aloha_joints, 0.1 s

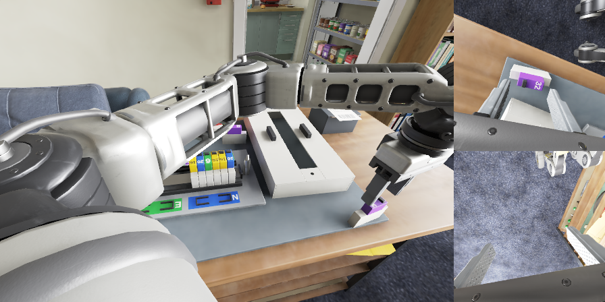R joints 10 122 17 111 -50 101 -153, 298 -358 301, 0 0 -100, 0 100 0, 110. L joints 87 18 -81 82 -94 98 -47, 483 49 98, 0 0 -100, -94 35 0, 58. Torso joints 376. Base. Head 49 40. Camera 96 64 409, 51 58 -64, 75 -66 0
[1.523, 0.318, -1.415, 1.439, -1.638, 1.704, -0.819, 0.53, 0.167, 2.124, 0.296, 1.940, -0.877, 1.763, -2.666, 1.00, 0.376, 0.000, 0.000, 0.000, 0.850, 0.699]

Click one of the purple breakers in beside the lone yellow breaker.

[1.494, 0.321, -1.432, 1.443, -1.661, 1.674, -0.828, 0.53, 0.167, 2.124, 0.296, 1.940, -0.877, 1.763, -2.666, 1.00, 0.376, 0.000, 0.000, 0.000, 0.848, 0.699]
